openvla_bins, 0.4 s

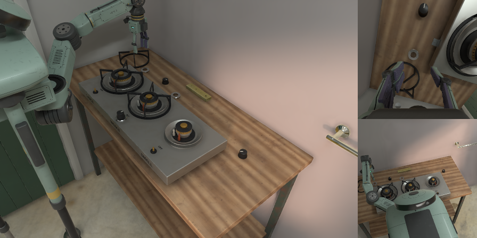R -201 -372 1494, -1 76 65, -53 54 -65, 63. Base. Camera 840, 1 -76 -65

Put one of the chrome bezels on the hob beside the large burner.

138 169 170 127 137 137 135 128 128 128
